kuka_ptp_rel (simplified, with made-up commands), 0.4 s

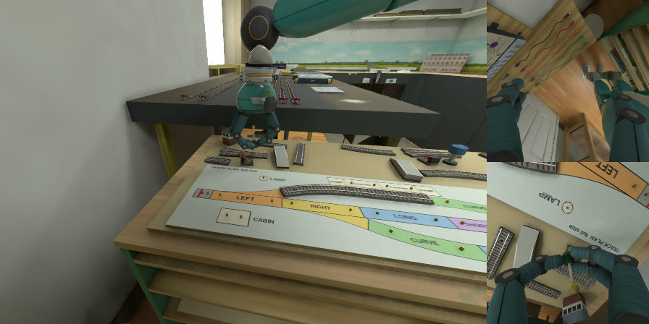R joints 73 80 -74 102 90 -72 -28, 449 -356 68, 1 1 -100, 40 92 2, 9, tips 0 -15 129, 12 11 131, -12 12 131. L joints 99 116 -60 127 123 -102 124, 272 377 342, 0 -1 -100, -9 -100 1, 126, tips 0 75 145, 12 -74 147, -12 -74 147. Torso joints 472. Base. Head -43 30. Camera 174 -62 252, 64 -59 -49, -68 -73 0

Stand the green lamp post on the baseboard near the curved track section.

R: PTP_REL {A1 -0.34, A2 0.27, A3 -0.07, A4 1.16, A5 -0.43, A6 0.34, A7 0.90}
R: GRIP(0.0)
SET_base({forward -0.1, left -0.2, turn_left -0.05})
